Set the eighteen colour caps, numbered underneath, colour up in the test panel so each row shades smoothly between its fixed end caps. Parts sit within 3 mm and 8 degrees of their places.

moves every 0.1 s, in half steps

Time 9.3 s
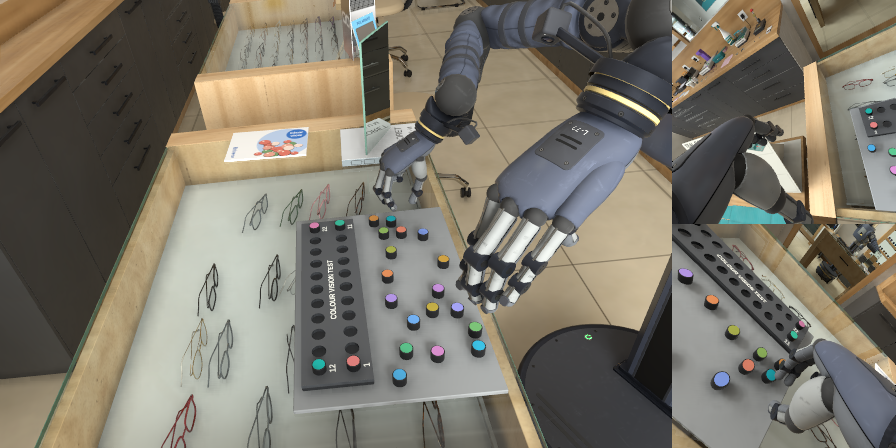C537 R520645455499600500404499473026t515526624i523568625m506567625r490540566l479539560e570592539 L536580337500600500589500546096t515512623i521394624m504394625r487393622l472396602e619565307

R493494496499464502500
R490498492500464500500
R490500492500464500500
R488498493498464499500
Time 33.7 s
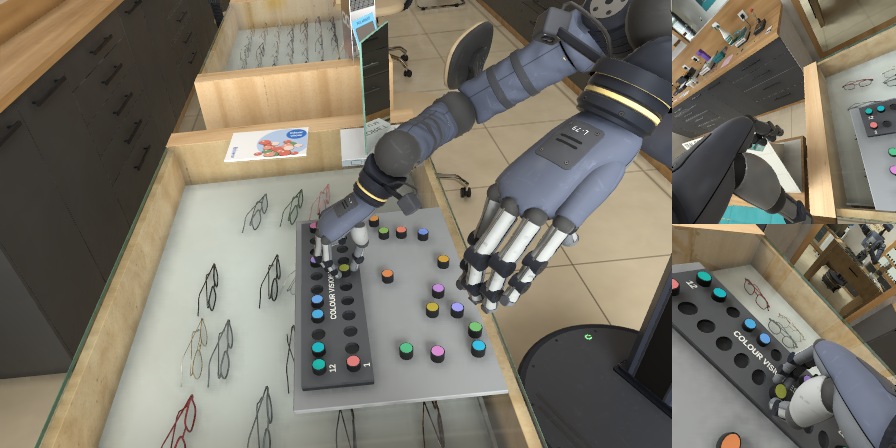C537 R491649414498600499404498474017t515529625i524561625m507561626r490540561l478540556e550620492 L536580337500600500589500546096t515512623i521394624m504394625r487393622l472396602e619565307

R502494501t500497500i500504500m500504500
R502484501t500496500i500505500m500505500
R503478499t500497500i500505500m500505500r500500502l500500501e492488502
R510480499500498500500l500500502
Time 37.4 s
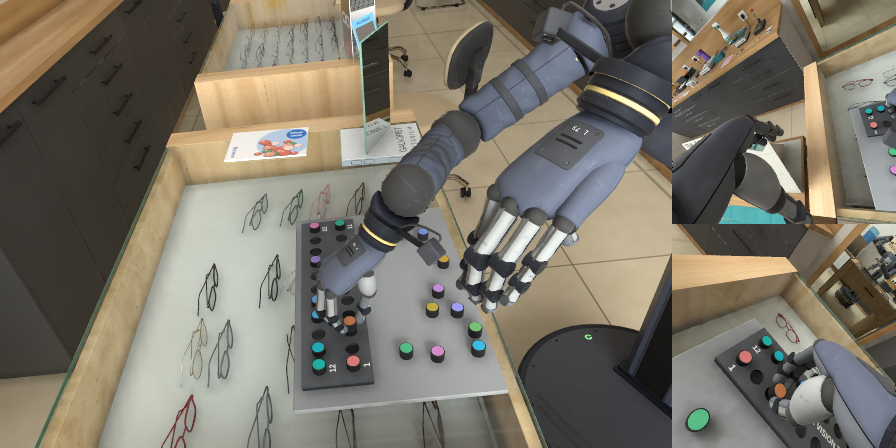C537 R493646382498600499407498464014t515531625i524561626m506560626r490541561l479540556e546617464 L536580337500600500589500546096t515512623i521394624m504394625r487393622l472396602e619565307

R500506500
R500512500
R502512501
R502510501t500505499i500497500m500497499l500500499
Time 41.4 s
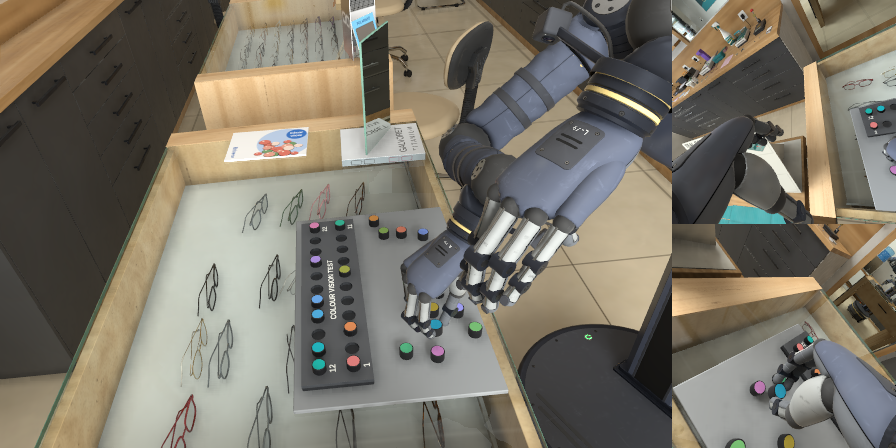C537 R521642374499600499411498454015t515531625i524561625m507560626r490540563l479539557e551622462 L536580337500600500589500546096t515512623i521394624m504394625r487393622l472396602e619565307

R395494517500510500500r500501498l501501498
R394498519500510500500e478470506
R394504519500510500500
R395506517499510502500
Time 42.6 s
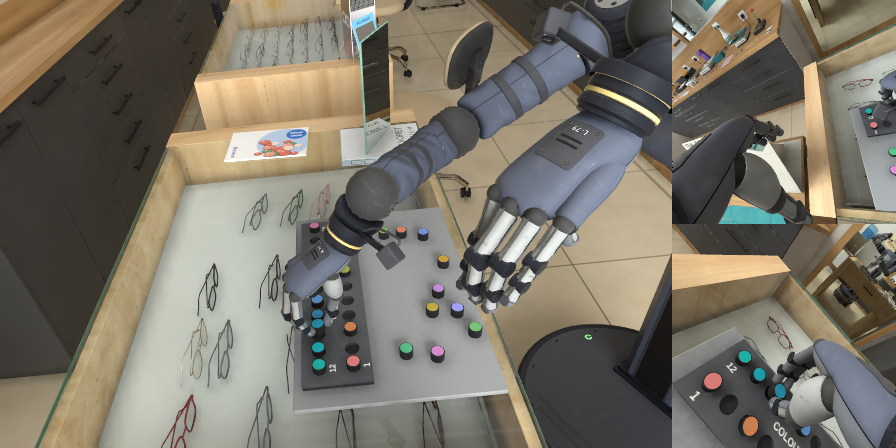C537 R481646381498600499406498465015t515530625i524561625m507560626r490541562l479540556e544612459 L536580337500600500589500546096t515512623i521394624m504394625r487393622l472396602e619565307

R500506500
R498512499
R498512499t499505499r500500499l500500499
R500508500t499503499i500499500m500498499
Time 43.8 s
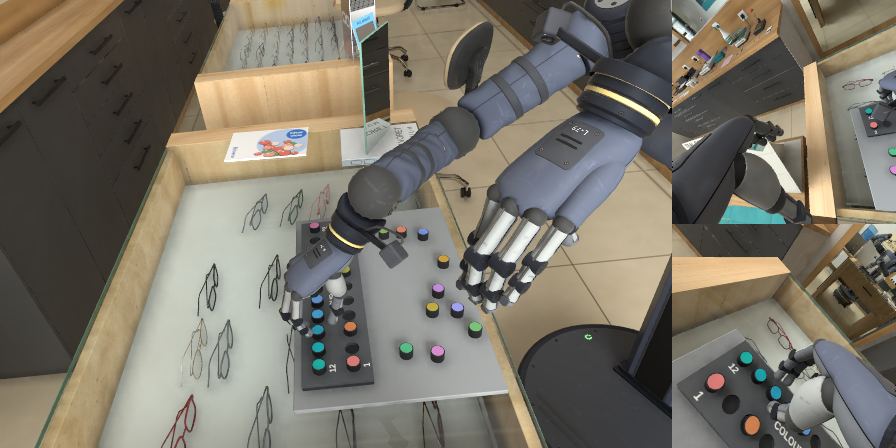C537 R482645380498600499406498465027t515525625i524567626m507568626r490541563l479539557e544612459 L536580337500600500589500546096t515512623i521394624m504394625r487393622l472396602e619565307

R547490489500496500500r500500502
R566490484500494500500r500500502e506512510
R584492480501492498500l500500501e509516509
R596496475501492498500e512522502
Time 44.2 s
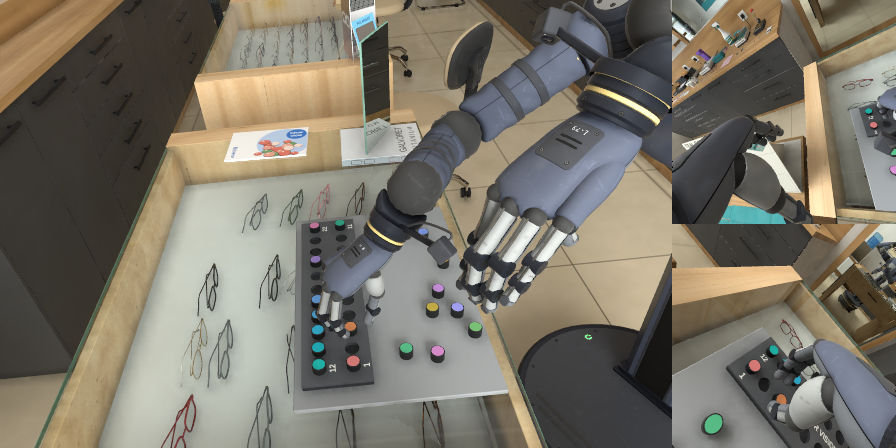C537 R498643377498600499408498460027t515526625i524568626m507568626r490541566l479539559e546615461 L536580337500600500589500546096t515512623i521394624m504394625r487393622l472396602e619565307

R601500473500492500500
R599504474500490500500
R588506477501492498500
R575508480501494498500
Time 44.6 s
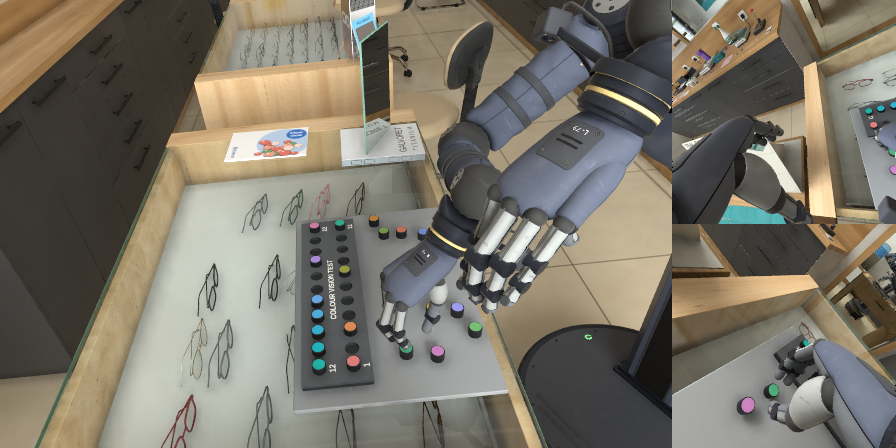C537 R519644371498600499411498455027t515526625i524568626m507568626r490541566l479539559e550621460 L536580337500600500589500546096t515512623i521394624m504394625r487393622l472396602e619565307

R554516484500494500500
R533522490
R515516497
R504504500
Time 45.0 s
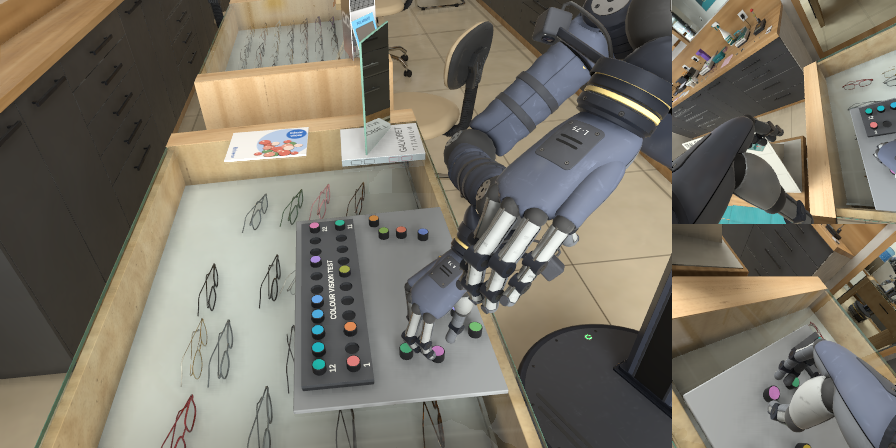C537 R525648370498600499412498453027t515526625i524568626m507568626r490541566l479539559e552624459 L536580337500600500589500546096t515512623i521394624m504394625r487393622l472396602e619565307

hold
hold
R500512500
R500524500t500506500i500495500m500495500
R499524502i500494500m500494500
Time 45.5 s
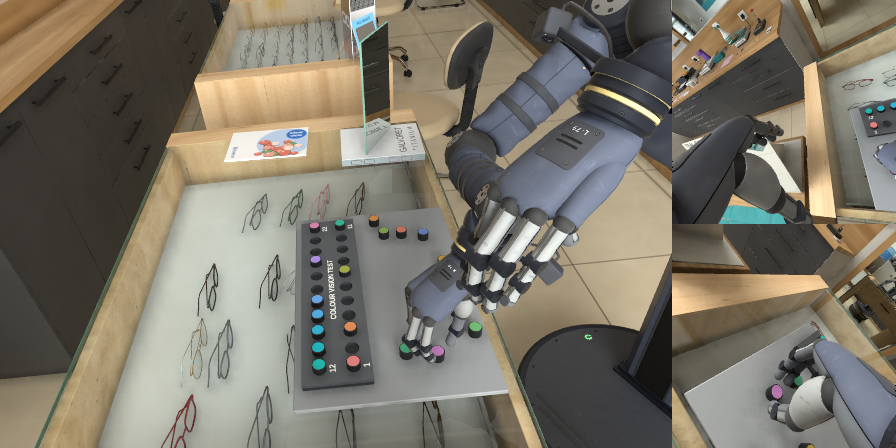C537 R525650369498600499412498453025t515527625i524567626m507567626r490541566l479539559e553625459 L536580337500600500589500546096t515512623i521394624m504394625r487393622l472396602e619565307

R499516502t500506500i499494500m500494500
Rt500506500i499494500m500494500
R500500500t500501500i500499500m500494500
R500484500t500504499i500497499m499497499
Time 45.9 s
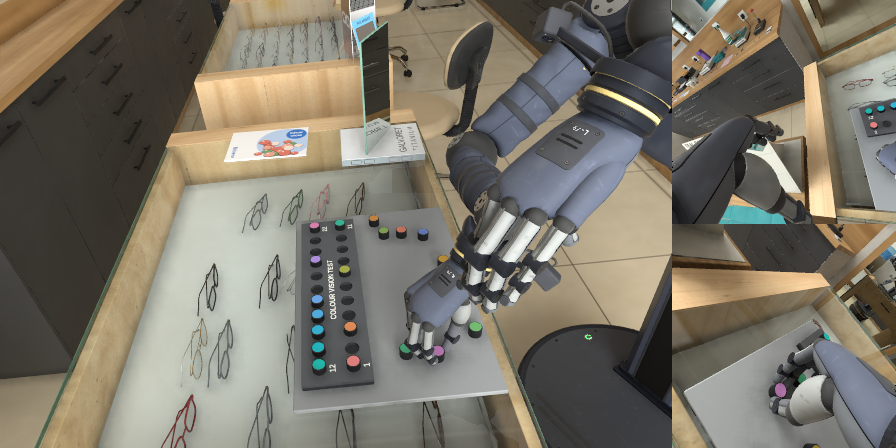C537 R525652370498600499412498453015t515531625i524561626m507561627r490541566l479539559e554626460 L536580337500600500589500546096t515512623i521394624m504394625r487393622l472396602e619565307

R499470502t500506498m499498498r500500498l500501498
R495460509r500500497e486480501
R488462521501502498500l501500497
R473474540500506500500r500500497l500500498
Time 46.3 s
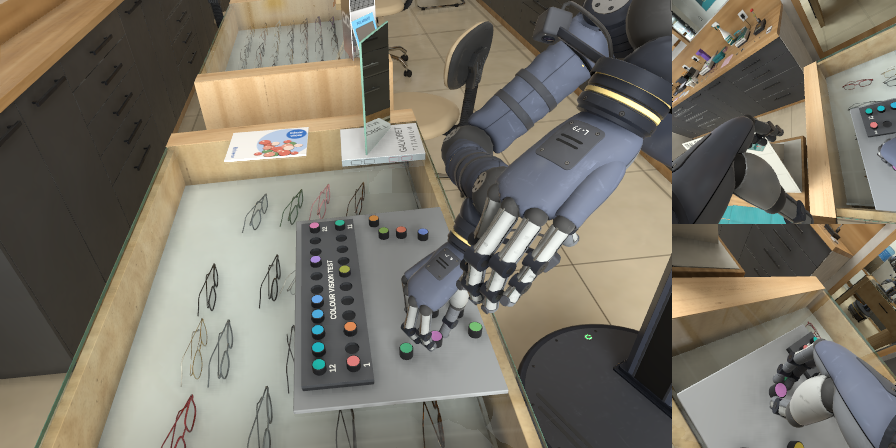C537 R524644372499600499412498453014t515532625i524561626m506561626r490541563l479540557e551622461 L536580337500600500589500546096t515512623i521394624m504394625r487393622l472396602e619565307

R458486559500508500500
R447492576500510500500
R441492586500512500500
R439494590501512498500
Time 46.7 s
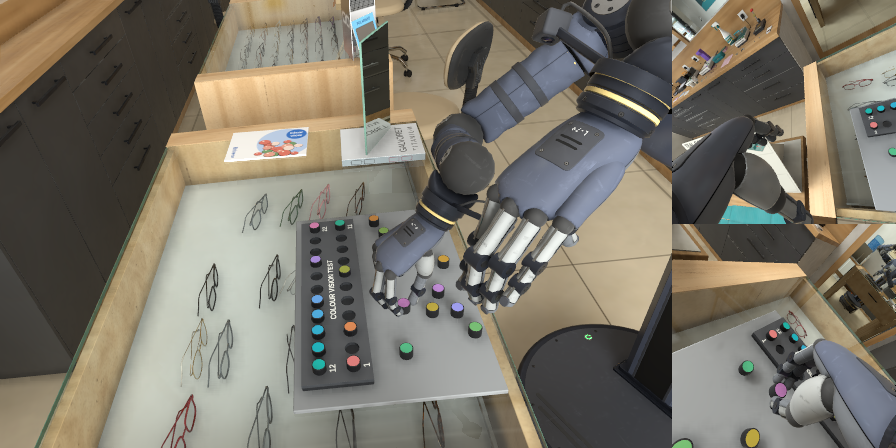C537 R512642388498600499408498460014t515532625i524561626m506561626r490541561l478540556e549622473 L536580337500600500589500546096t515512623i521394624m504394625r487393622l472396602e619565307

R439496590500512500500e493484571
R439498590500514500500
R439498590500514500500
R440500588502512501500
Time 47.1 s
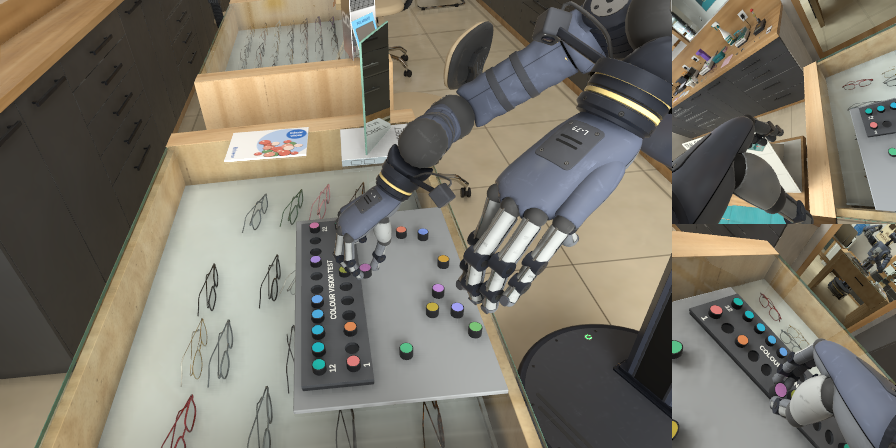C537 R499641408499600499405498470014t515532625i524561626m506561626r490541561l478540556e548618488 L536580337500600500589500546096t515512623i521394624m504394625r487393622l472396602e619565307

R439504590502512501500
R438506589500512500500
R440508588500512500500
R448508579500512500500e505482544
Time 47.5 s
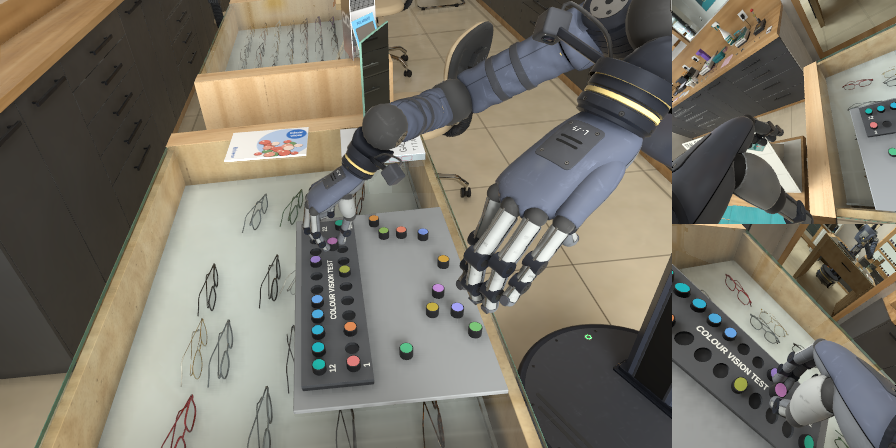C537 R485643427499600500402499478014t515532625i524561626m506561626r490541561l478540556e550615500 L536580337500600500589500546096t515512623i521394624m504394625r487393622l472396602e619565307

R455510565500510500500
R469516544502506501500
R483520527502504501500
R492514514
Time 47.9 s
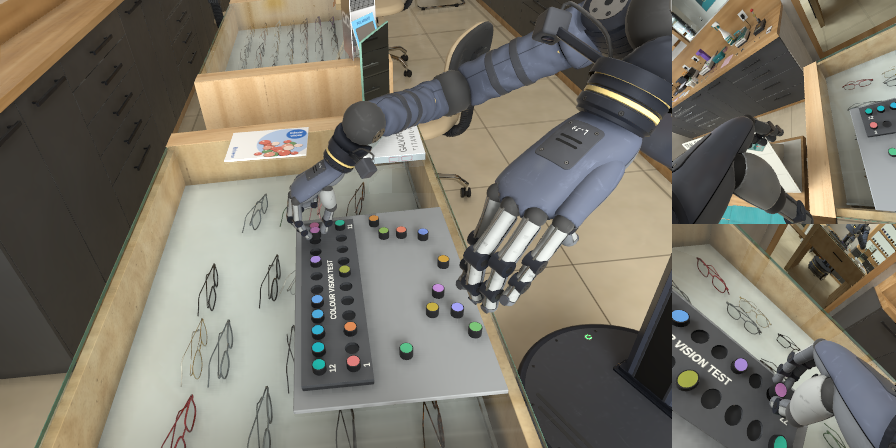C537 R478646438499600500401499484014t515532625i524561626m506561626r490541561l478540556e551614505 L536580337500600500589500546096t515512623i521394624m504394625r487393622l472396602e619565307

hold
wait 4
R501498498
hold
hold
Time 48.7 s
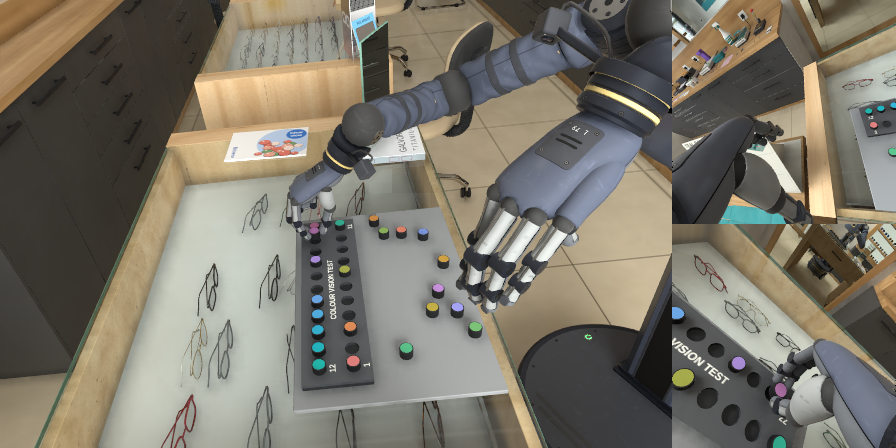C537 R477646439498600500401498484014t515532625i524561626m506561626r490541561l478540556e551614505 L536580337500600500589500546096t515512623i521394624m504394625r487393622l472396602e619565307

hold
R501506498
R501512498
R501512498
R500508500t501504499m500499499l501500499
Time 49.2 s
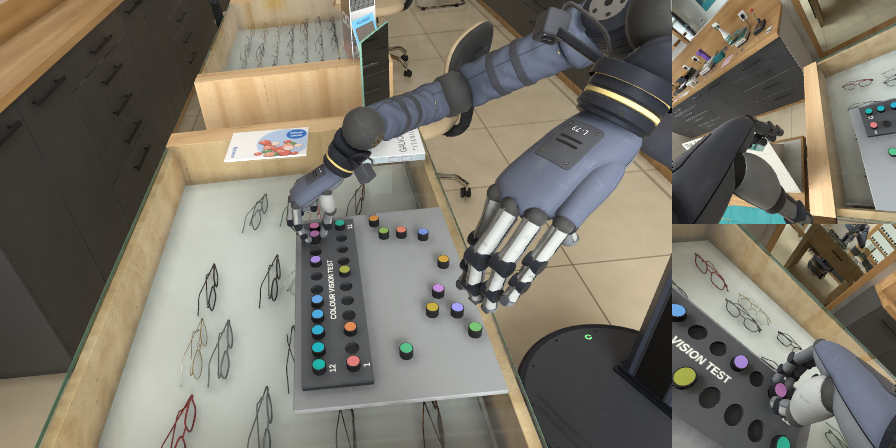C537 R477648438498600500401498484014t515532625i524561626m506561626r490541561l478540556e552614505 L536580337500600500589500546096t515512623i521394624m504394625r487393622l472396602e619565307

R500506500t500501500i500499500m500499500l500500499
Rt500499500i500501500m500501500l500500501
Rt500498500i500502500m500502500l500500501
R500496500t500497500i500504500m500504500
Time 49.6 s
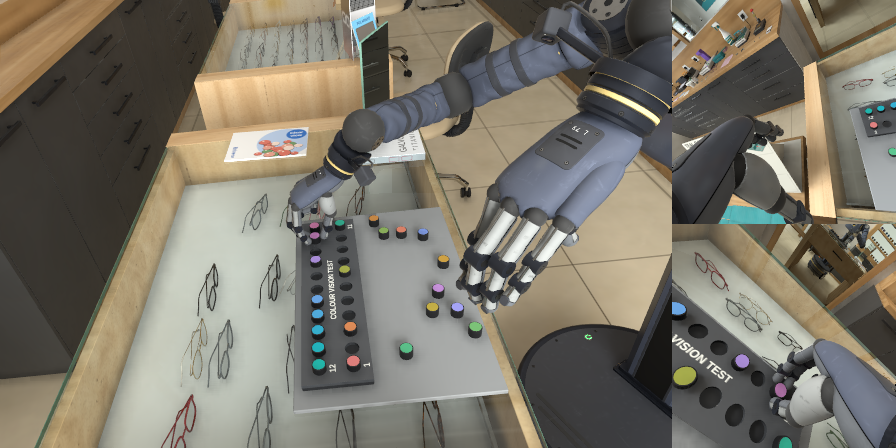C537 R477649438498600500401498484017t515530625i524563626m506563626r490541561l478540556e552615505 L536580337500600500589500546096t515512623i521394624m504394625r487393622l472396602e619565307

R500486500t500496500i500505500m500505500
R503478499t500495500i500505500m500505500r500500502l500500501
R513480501500496500500t500497500m500503500l500500502
R528484504500490500500i499501500r500499503
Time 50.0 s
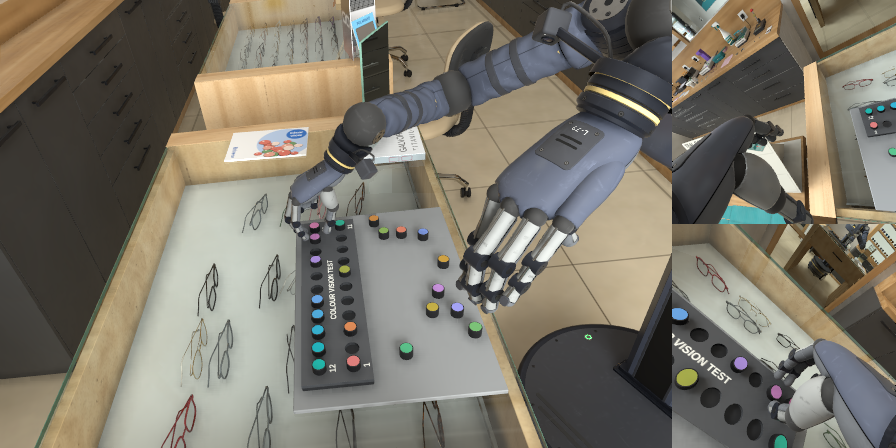C537 R479646438498600500401498483027t515526625i524568626m506568626r490541563l478540557e551614506 L536580337500600500589500546096t515512623i521394624m504394625r487393622l472396602e619565307

R548488508498482499500r500500502
R568492510498474499500r500500502l501500501
R581496510500468500500r500500502
R586498509500466500500
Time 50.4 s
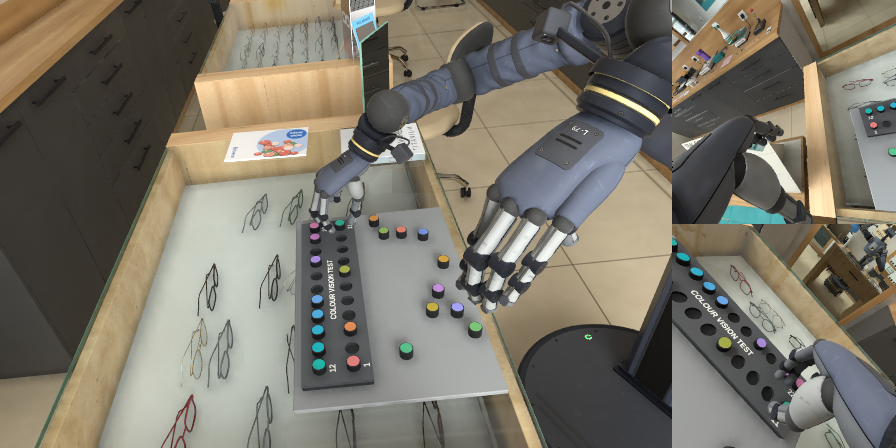C537 R492644440498600500406498465028t514525625i523568626m506568626r490540565l479540559e557611517 L536580337500600500589500546096t515512623i521394624m504394625r487393622l472396602e619565307

R584504509500468500500l500499501
R575508509500472500500
R555514507499478497500
R535520503499486497500
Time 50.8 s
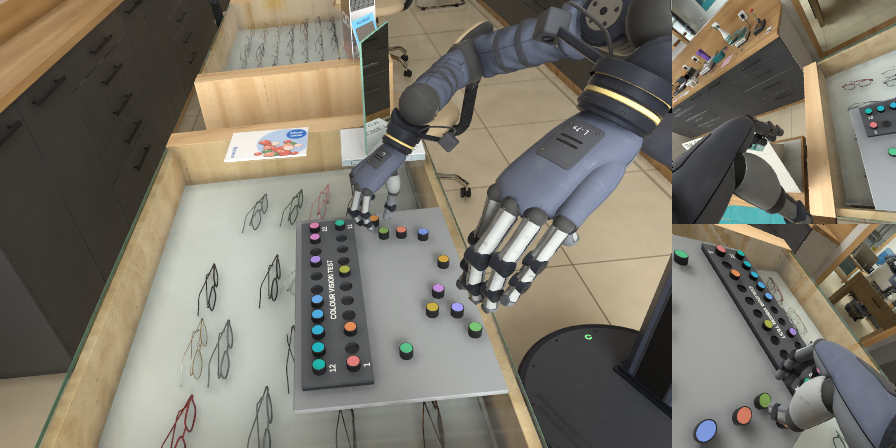C537 R508645442498600499416498446028t514525625i523568626m506568626r490540566l478539560e564606529 L536580337500600500589500546096t515512623i521394624m504394625r487393622l472396602e619565307

R515514501
R504506500500498500500
hold
R500500500
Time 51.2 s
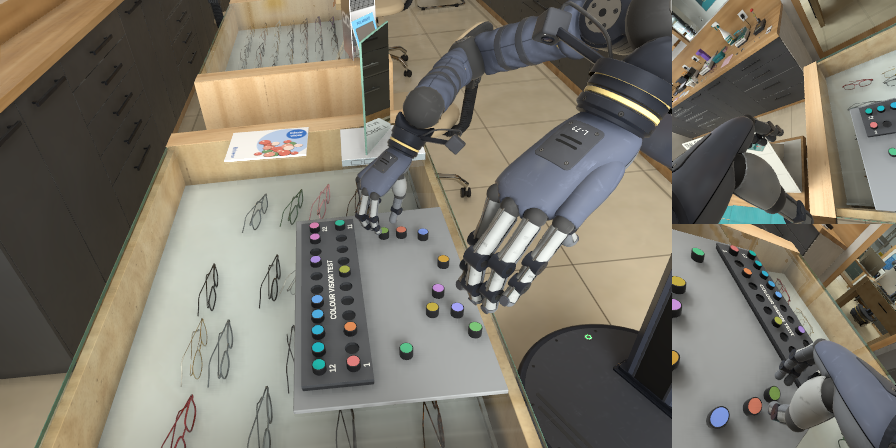C537 R511647442498600499418498443028t514525625i523568626m506568626r490540566l478539560e565605530 L536580337500600500589500546096t515512623i521394624m504394625r487393622l472396602e619565307

hold
hold
hold
R499500502
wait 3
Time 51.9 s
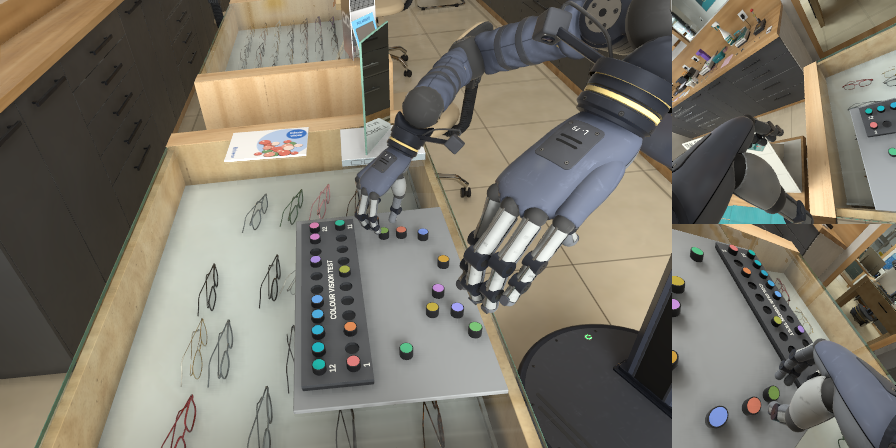C537 R510647442498600499417498444028t514525625i523568626m506568626r490540566l478539560e565605530 L536580337500600500589500546096t515512623i521394624m504394625r487393622l472396602e619565307

R500512500e499496502
R500524500t501506500i500494500m500495500
R500522500t501507500m500494500
R502516501t500507499i500493499m500494499
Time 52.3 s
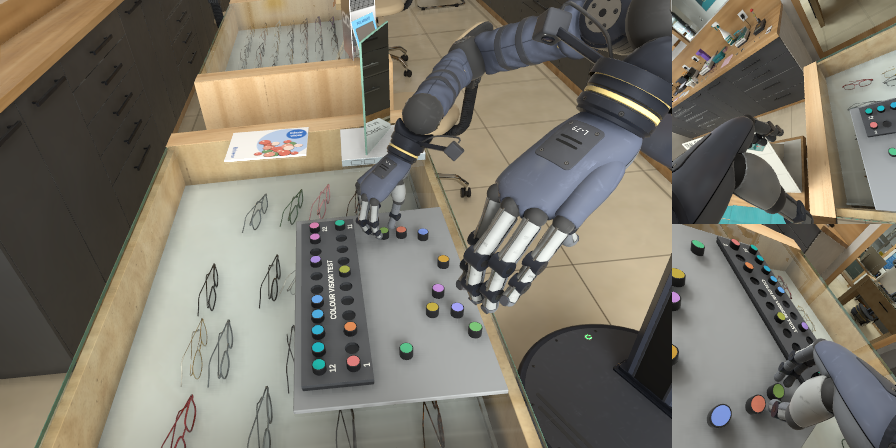C537 R510651442498600499417498444019t515529625i523564626m506565626r490540566l478539560e565605530 L536580337500600500589500546096t515512623i521394624m504394625r487393622l472396602e619565307

R500508500t500506499i500493499m500494499
R500500500t500501500i500498500m500495500
R500484500t500502500m500499500
R498468499t501506498i499498499m500500499r500501498l500501498
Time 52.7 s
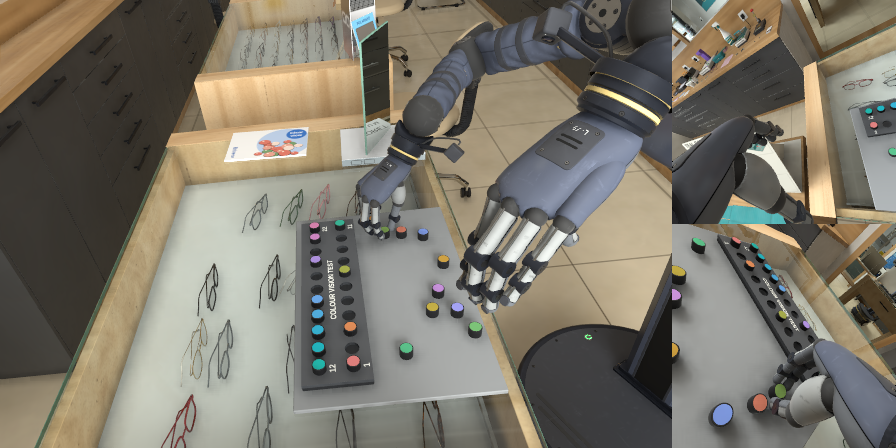C537 R510651443498600499417498444015t515530625i524561626m506561626r490540566l478539560e565605530 L536580337500600500589500546096t515512623i521394624m504394625r487393622l472396602e619565307

R493462492500504500500r500500497l501500497
R485464485500508500500t500507498i500496499m500497499l501500497
R472474471500514500500i500495499r500500497l501501498
R459488459500522500500
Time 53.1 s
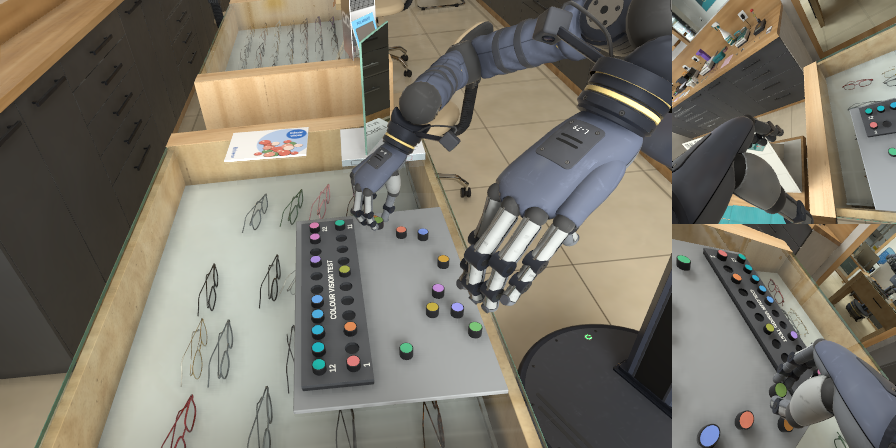C537 R507643439498600499414498449014t515532624i524561626m506561625r490540563l479539556e561607525 L536580337500600500589500546096t515512623i521394624m504394625r487393622l472396602e619565307

R449496452500526500500
R446500448500528500500
R450502450500526500500
R458504456502524501500
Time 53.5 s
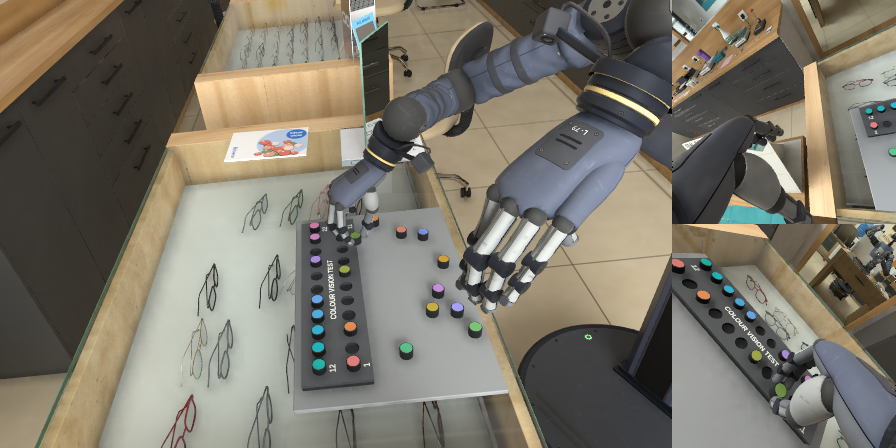C537 R495643428499600499406499467014t515532624i524561626m506561625r490540562l479540556e553615507 L536580337500600500589500546096t515512623i521394624m504394625r487393622l472396602e619565307

R470512468502518501500
R479518480499510502500
R491514491499504502500
hold
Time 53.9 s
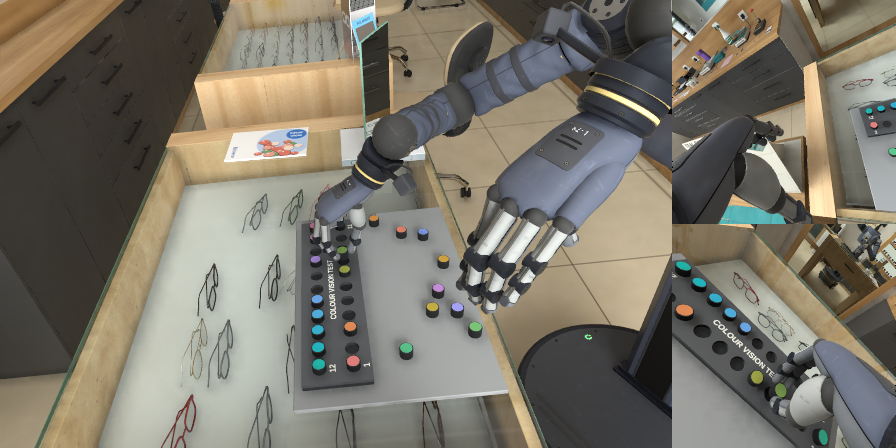C537 R491646423499600500403499476014t515532624i524561626m506561625r490540562l479540556e551618499 L536580337500600500589500546096t515512623i521394624m504394625r487393622l472396602e619565307

R500500500
hold
R500500500t502506499r500501499l500500499
R501506498
R501512498
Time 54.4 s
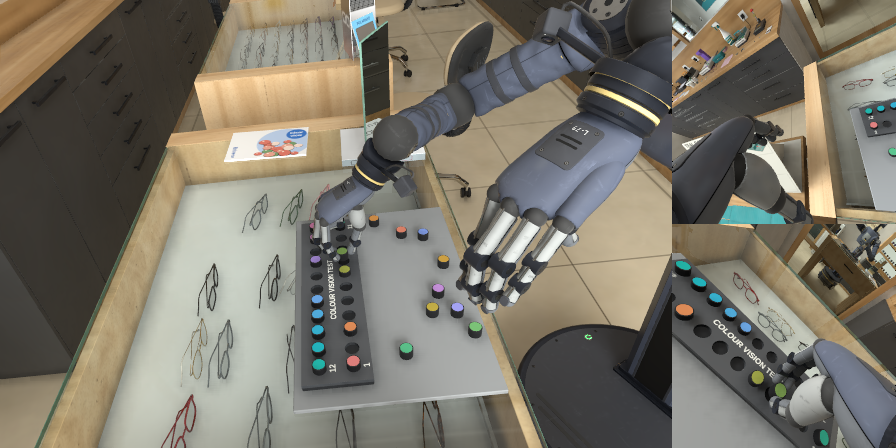C537 R490647423498600500403498476014t516532625i524561626m506561625r490541561l479540555e551618499 L536580337500600500589500546096t515512623i521394624m504394625r487393622l472396602e619565307

R503512499
R502510501t500505499i499497499m500498499
R500506500t500502500i500499500m500499500
Rt500499500i500501500m500501500
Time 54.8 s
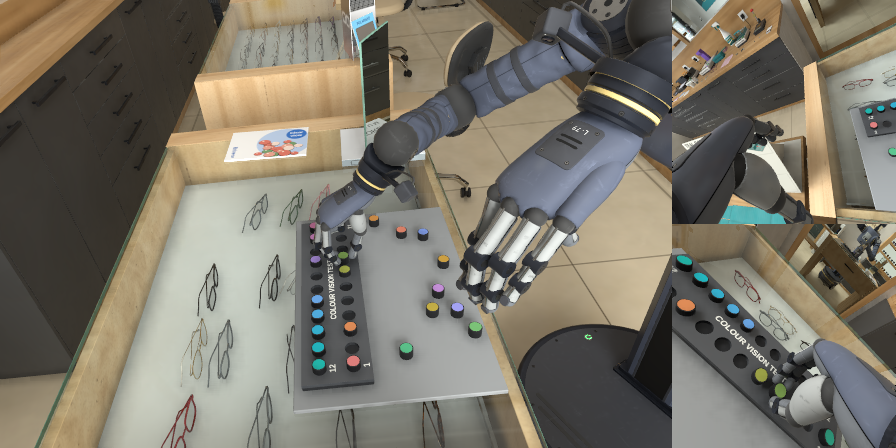C537 R491649423498600500403498476015t515531625i524561626m506561625r491541561l479540555e552619499 L536580337500600500589500546096t515512623i521394624m504394625r487393622l472396602e619565307

Rt500498500i500502500m500503500
R500496500t500497500i500504500m500504500
R500486500t500496500i500505500m500505500
R502478501t500496500i500506500m500505500r500500502l500500502
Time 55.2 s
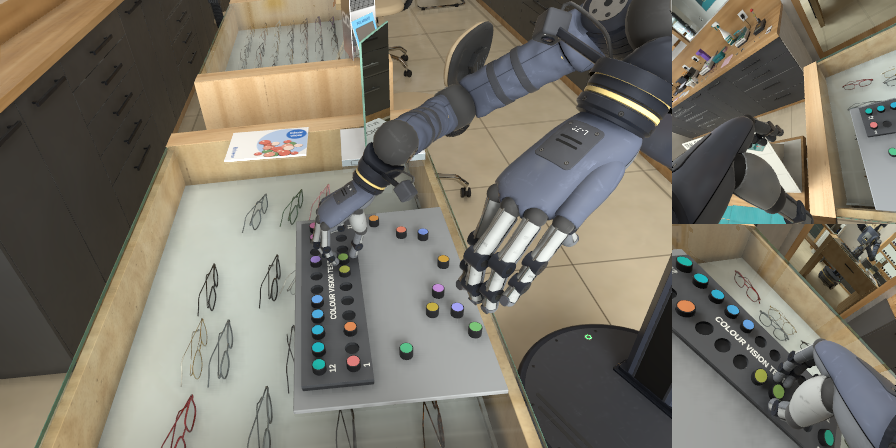C537 R491648422498600500403498476022t515528625i524565626m506565626r491541561l479540555e552619499 L536580337500600500589500546096t515512623i521394624m504394625r487393622l472396602e619565307

R512480500i500503500m500503500r500499503
R526484498l500500503
R548488496500498500500r500499503
R566492495500494500500
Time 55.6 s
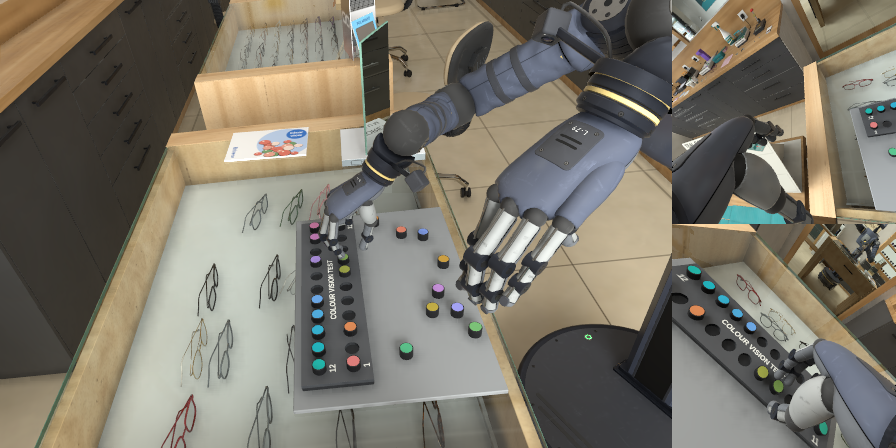C537 R496644422498600499403498476027t515526625i524568626m506568626r491540564l479540558e552619500 L536580337500600500589500546096t515512623i521394624m504394625r487393622l472396602e619565307

R585494494500492500500l500499501e514504521
R595496493501494498500e514506519
R600498493501494498500
R598504492500492500500l500500501
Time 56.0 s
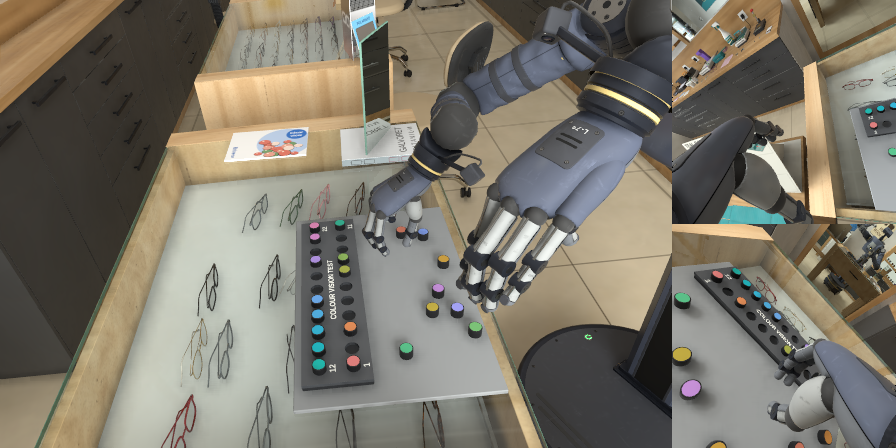C537 R517643421498600500404498470027t515525625i524568626m506568626r491540565l479539559e556620504 L536580337500600500589500546096t515512623i521394624m504394625r487393622l472396602e619565307

R589506492500492500500
R575508493501494498500
R552516497
R533522498501498498500
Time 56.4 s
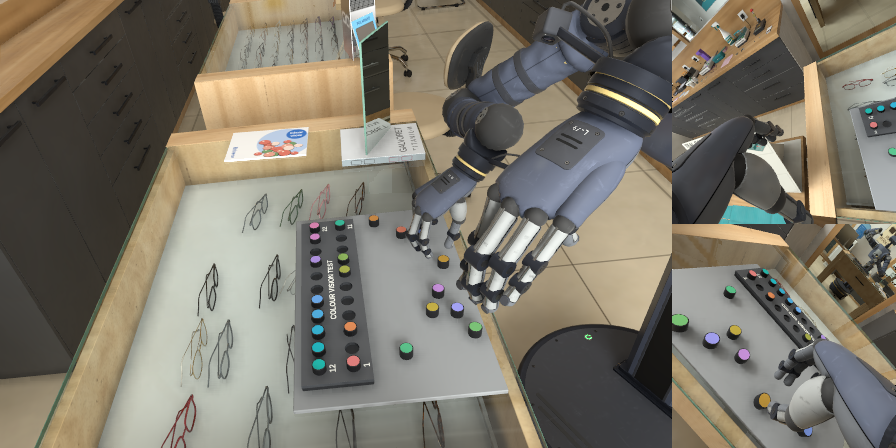C537 R533645420498600500406498466027t515525625i524568626m506568626r491540565l478539560e560624505 L536580337500600500589500546096t515512623i521394624m504394625r487393622l472396602e619565307

R517514498
hold
hold
hold
